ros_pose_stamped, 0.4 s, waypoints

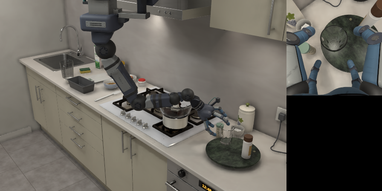R 595 138 1045, 71 17 -69, -31 -80 -51, 115, tips 0 -66 147, 66 0 147, 0 65 147, -66 0 147. Base. Camera 688 -1461 1903, -29 87 -40, 95 31 -1
pose: {position: {x: 0.5949, y: 0.1380, z: 1.0448}, orientation: {x: -0.884, y: 0.250, z: -0.344, w: 0.193}}
gripper: {position: 0.1150}
thumb: {thumb_x: 0.0000, thumb_y: -0.0656, thumb_z: 0.1466}
index: {index_x: 0.0657, index_y: 0.0003, index_z: 0.1470}
middle: {middle_x: -0.0001, middle_y: 0.0655, middle_z: 0.1470}
ring: {ring_x: -0.0655, ring_y: 0.0001, ring_z: 0.1466}
base: {forward: 0.0000, left: 0.0000, turn_left: 0.000}

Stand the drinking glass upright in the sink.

pose: {position: {x: 0.6380, y: 0.1476, z: 0.9963}, orientation: {x: -0.884, y: 0.250, z: -0.344, w: 0.193}}
gripper: {position: 0.1152}
thumb: {thumb_x: 0.0000, thumb_y: -0.0658, thumb_z: 0.1466}
index: {index_x: 0.0661, index_y: 0.0003, index_z: 0.1469}
middle: {middle_x: -0.0001, middle_y: 0.0654, middle_z: 0.1470}
ring: {ring_x: -0.0659, ring_y: 0.0001, ring_z: 0.1466}
base: {forward: -0.0002, left: 0.0000, turn_left: 0.000}
